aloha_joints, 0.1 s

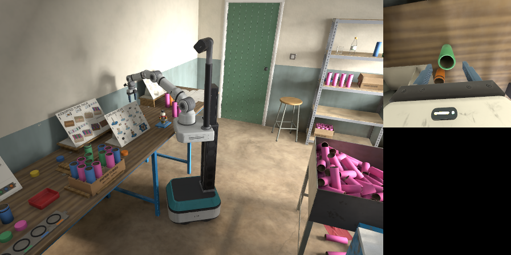R joints 49 58 50 0 71 -13, 530 -549 216, 0 0 -100, -59 -80 0, 76. Torso joints 590. Base. Camera 389 1907 1057, -17 -88 -43, -98 19 1
[0.862, 1.013, 0.879, -0.005, 1.247, -0.225, 0.69, 0.590, 0.000, 0.000, 0.000]

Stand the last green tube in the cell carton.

[0.862, 1.016, 0.897, -0.005, 1.227, -0.224, 0.69, 0.590, 0.000, 0.000, 0.000]
